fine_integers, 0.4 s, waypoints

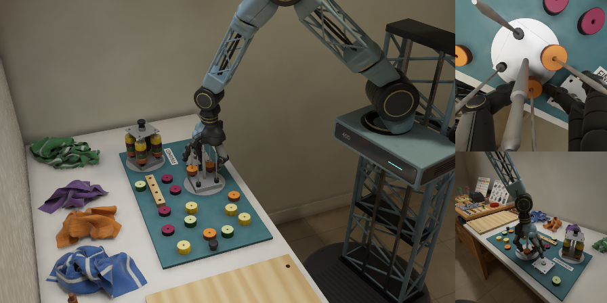R 497 -389 72, 0 -2 -100, 30 -95 2, 42, tips 0 -33 176, 30 96 176, 0 32 178, -30 95 176. Camera 1274 897 1104, -46 -70 -55, -83 55 0
49682,-38940,7178,30843,4669,-75,4166,0,-3313,17603,3035,9587,17628,0,3182,17811,-3034,9468,17641

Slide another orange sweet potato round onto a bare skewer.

49661,-38921,12120,30840,4671,-71,4960,0,-3791,17599,3034,12103,16000,0,3552,17810,-3034,12104,15969
